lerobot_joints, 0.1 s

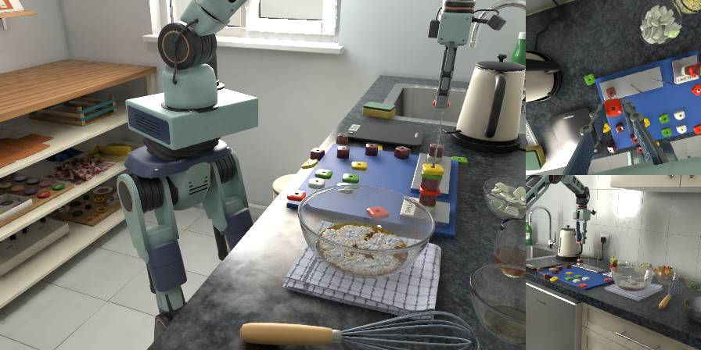R joints -23 41 26 69 -17 73 24, 498 369 182, 0 0 -100, 41 -91 0, 34. Torso joints 418. Base. Camera 966 -628 442, -67 62 -41, 68 73 0
{"j1.pos": -23.5, "j2.pos": 41.5, "j3.pos": 25.7, "j4.pos": 69.2, "j5.pos": -17.4, "j6.pos": 73.3, "j7.pos": 24.1, "grip.pos": 24, "t1.pos": 418.3, "forward.pos": 0.0, "left.pos": 0.0, "turn_left.pos": 0.0}

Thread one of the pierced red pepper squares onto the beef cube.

{"j1.pos": -24.1, "j2.pos": 42.1, "j3.pos": 25.7, "j4.pos": 68.6, "j5.pos": -17.7, "j6.pos": 72.7, "j7.pos": 24.4, "grip.pos": 23, "t1.pos": 418.3, "forward.pos": 0.0, "left.pos": 0.0, "turn_left.pos": 0.0}
